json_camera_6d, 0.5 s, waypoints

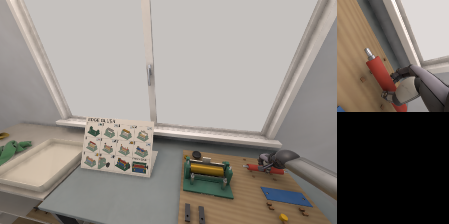R 498 294 583, 24 89 40, 17 -44 88, 24, tips 13 20 104, 20 56 106, 5 57 105, -8 36 47. Base. Head 9 26. Camera 1365, 0 -90 -44
{"arm": {"position": [0.498, 0.294, 0.583], "rotation": [-0.956, 0.143, 0.256, 0.170, -0.441, 0.881], "gripper": 0.024, "thumb": [0.013, 0.020, 0.104], "index": [0.020, 0.056, 0.106], "middle": [0.005, 0.057, 0.105], "ring": [-0.008, 0.036, 0.047]}, "base": [0.000, 0.000, 0.000], "head": [0.155, 0.449]}

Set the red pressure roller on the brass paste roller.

{"arm": {"position": [0.336, 0.203, 0.535], "rotation": [-0.946, 0.095, 0.311, 0.164, -0.687, 0.708], "gripper": 0.009, "thumb": [0.015, 0.045, 0.095], "index": [0.018, 0.043, 0.101], "middle": [0.005, 0.045, 0.101], "ring": [-0.008, 0.036, 0.047]}, "base": [0.000, 0.000, 0.000], "head": [0.155, 0.449]}
